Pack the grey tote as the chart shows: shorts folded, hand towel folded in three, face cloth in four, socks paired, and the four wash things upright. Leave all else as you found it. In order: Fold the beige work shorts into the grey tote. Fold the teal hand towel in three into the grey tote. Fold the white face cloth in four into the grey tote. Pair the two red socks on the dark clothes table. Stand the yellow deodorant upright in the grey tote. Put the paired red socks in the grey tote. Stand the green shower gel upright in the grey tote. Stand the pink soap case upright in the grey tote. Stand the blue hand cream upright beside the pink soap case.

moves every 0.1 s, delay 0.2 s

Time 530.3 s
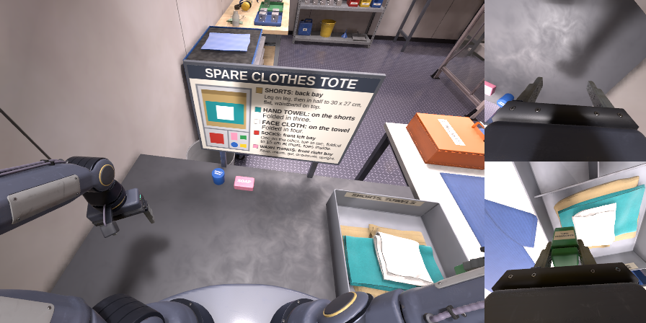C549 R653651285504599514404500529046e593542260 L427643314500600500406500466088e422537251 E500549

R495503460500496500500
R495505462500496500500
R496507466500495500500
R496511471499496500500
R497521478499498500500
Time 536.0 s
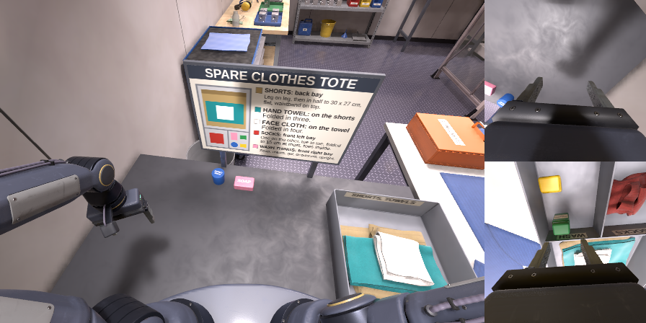C549 R647660259502599513401500515061e595543257 L427643314500600500406500466088e422537252 E500549

R484495532500500500504
R481497535
R480496537500500500503
R479497538
R478497539
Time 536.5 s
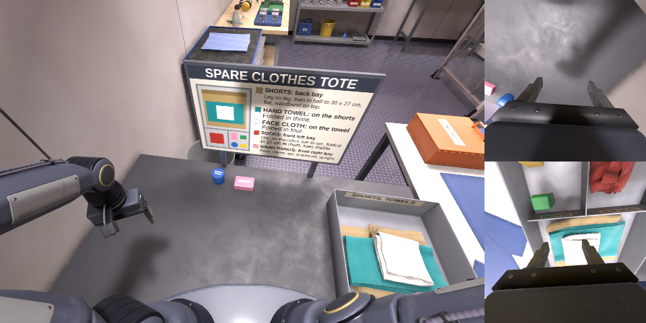C549 R639655276503599513401500515065e587539255 L427643314500600500406500466088e423537251 E500549

R476498539499500501500
R476498539499500501504
R474498540
R473498538500500500503
R472499537
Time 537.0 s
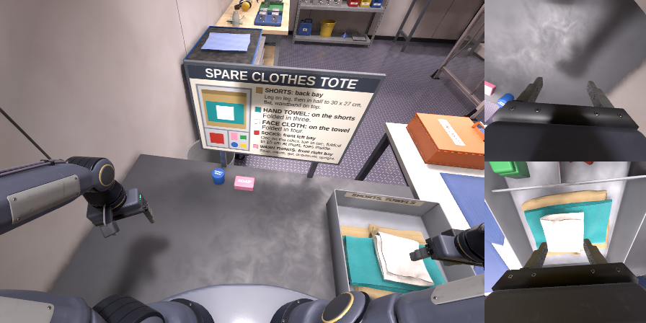C549 R627654297502599512401500515072e585538256 L427643314500600500406500466088e423537251 E500549

R470499537
R470499534499500500500
R469499532499500500505
R469499529
R466500528500500501503
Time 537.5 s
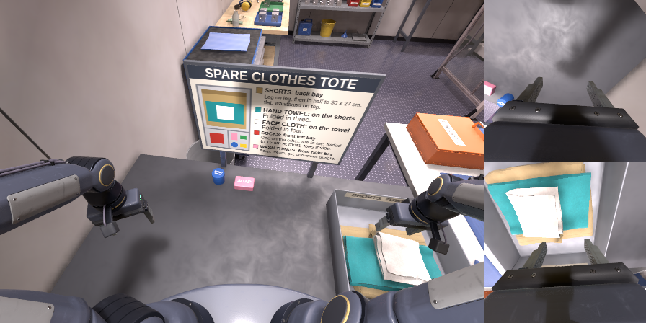C549 R612653317502599510401500515075e587540261 L427643314500600500406500466088e423537251 E500549

R464501527
R461501528
R459502526
R458502525500500500505
R456503526
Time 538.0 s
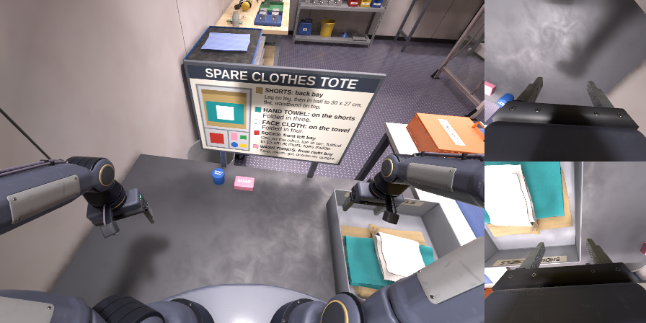C549 R593654333501600510401500515083e587541271 L427643314500600500406500466088e423537251 E500549

R456504525500500500503
R455504524
R455504523500500500503
R455504523
R456505523
